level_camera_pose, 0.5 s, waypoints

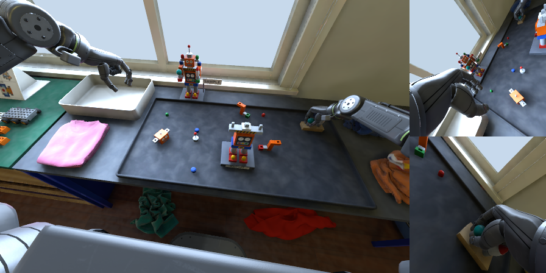R 478 515 479, 0 100 0, -13 0 99, 9, tips 12 27 105, 20 47 106, 5 49 104, -8 33 53, -17 33 48. L -254 272 411, 0 100 0, -62 0 -79, 30, tips 13 -18 104, 20 -60 105, 5 -61 105, -9 -34 55, -18 -33 49. Base. Camera 553, 0 79 61, 100 0 0
R619629370500600500487500599009t500500500i500500500m500500500r500500500l500500500 L436568353500600500438500421030t500500500i500500500m500500500r500500500l500500500 B500500500

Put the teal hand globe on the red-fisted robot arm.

R606617363500600500480500598000t503512496i498492497m500497498r500500497l500501497 Lm500500501l499500500
